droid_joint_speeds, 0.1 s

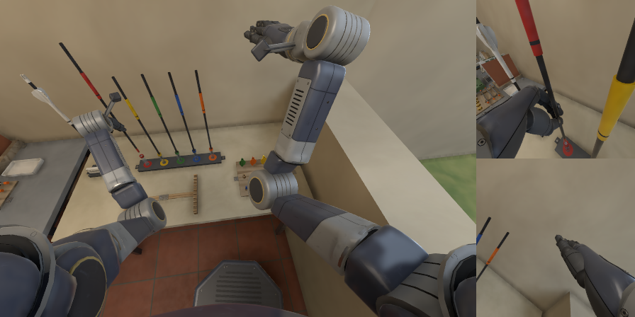R joints -31 64 22 98 -9 -93 -19, 598 -49 551, 45 16 -88, 83 30 47, 28, tips 55 104 74, 26 140 101, 5 153 102, -18 145 97, -40 123 85. L joints 19 38 16 76 -12 -63 37, 615 496 277, 45 -10 -89, -42 -90 -11, 1, tips 16 -39 124, 24 -54 125, 7 -56 127, -9 -40 60, -20 -38 55. Torso joints 638. Base. Camera 108 4 790, 59 2 -81, 4 -100 0

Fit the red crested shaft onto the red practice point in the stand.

[0.00, 0.00, 0.00, 0.00, 0.00, 0.00, 0.00, 0.71, 0.000, 0.000, 0.000, 0.000, 0.000, 0.000, 0.000, 0.000, 0.000, 0.000, 0.000, 0.000, 0.000, 0.000, 0.000, 0.00, -0.08, 0.01, -0.01, 0.02, 0.08, 0.00, 1.00, 0.000, 0.000, 0.000, 0.000, 0.000, 0.000, 0.000, 0.000, 0.000, 0.000, 0.000, 0.000, 0.000, 0.000, 0.000, -0.001, 0.000, 0.000, 0.00]
